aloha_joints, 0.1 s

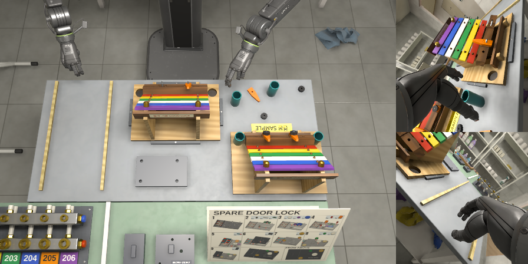R joints -17 72 -2 115 49 -40 22, 449 -373 90, 10 0 -100, 98 20 10, 30, tips 13 18 104, 20 61 105, 5 61 106, -8 34 56, -18 33 50. L joints 33 66 -52 116 45 -36 11, 505 227 117, 29 1 -96, -74 64 -22, 80, tips 12 7 104, 20 -85 105, 5 -85 105, -8 -34 55, -18 -33 50. Torso joints 762. Base. Camera 1126 77 1246, -34 1 -94, 1 100 0
[0.572, 1.149, -0.914, 2.031, 0.783, -0.637, 0.196, 0.99, 0.012, 0.007, 0.104, 0.020, -0.085, 0.105, 0.005, -0.085, 0.105, -0.008, -0.034, 0.055, -0.018, -0.033, 0.050, -0.302, 1.248, -0.038, 2.012, 0.861, -0.690, 0.380, 0.38, 0.013, 0.018, 0.104, 0.020, 0.061, 0.105, 0.005, 0.061, 0.106, -0.008, 0.034, 0.056, -0.018, 0.033, 0.050, 0.762, 0.000, 0.000, 0.000]

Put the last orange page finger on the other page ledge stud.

[0.748, 1.182, -1.012, 1.816, 1.419, -0.712, -0.411, 0.99, 0.012, 0.007, 0.104, 0.020, -0.085, 0.105, 0.005, -0.086, 0.105, -0.008, -0.034, 0.055, -0.017, -0.033, 0.050, -0.302, 1.248, -0.038, 2.012, 0.861, -0.691, 0.380, 0.38, 0.013, 0.018, 0.104, 0.020, 0.060, 0.105, 0.005, 0.061, 0.105, -0.009, 0.033, 0.055, -0.018, 0.033, 0.049, 0.762, 0.000, 0.000, 0.000]
